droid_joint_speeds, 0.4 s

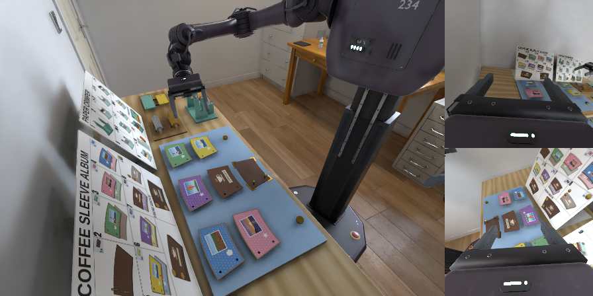R joints 6 73 -5 90 -65 34 -143, 492 -347 211, 35 76 -55, 88 -46 -9, 94. L joints -29 6 51 131 -68 13 -140, 402 293 271, 86 -51 -7, -49 -86 14, 110. Torso joints 774. Base. Camera 803 205 571, -47 -60 -64, -77 64 -3

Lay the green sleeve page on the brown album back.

[1.32, -0.38, -1.16, -0.82, -0.60, -0.48, -0.75, 0.15, 0.00, 0.00, 0.00, 0.00, 0.00, 0.00, 0.00, 0.00, 0.000, 0.000, 0.000, 0.000]
